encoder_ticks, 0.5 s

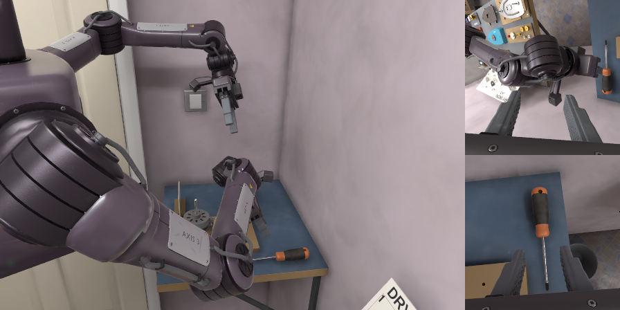R joints 39 1 -51 71 -42 -88 -63, 574 7 128, 43 -25 -87, -48 -88 1, 40. L joints 112 36 -113 72 -70 64 90, 542 126 406, -27 -66 -70, 60 46 -66, 50. Torso joints 921. Base. Camera 48 -554 707, 54 73 -42, 81 -59 1
2494,2065,1466,2856,1567,1044,1329,40,3327,2456,763,2863,1249,2772,3072,50,921,0,0,2048

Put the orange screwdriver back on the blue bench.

done
